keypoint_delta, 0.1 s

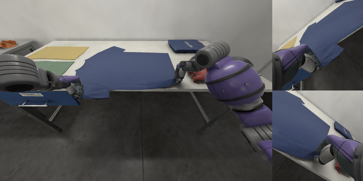R 232 328 398, 0 100 0, 0 0 100, 2, tips 17 41 123, 20 59 125, 4 59 124, -12 55 122. L -263 321 280, 0 100 0, 0 0 -100, 0, tips 15 -44 122, 18 -59 125, 5 -56 124, -12 -51 122. Base. Head 0 46. Camera 1158, 0 72 70, 100 0 0

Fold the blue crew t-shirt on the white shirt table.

R500498501500500504500500495t500506498i500494498m500498499r500500500 L500486502t504476488i502519492m500508496r500500500 E499500
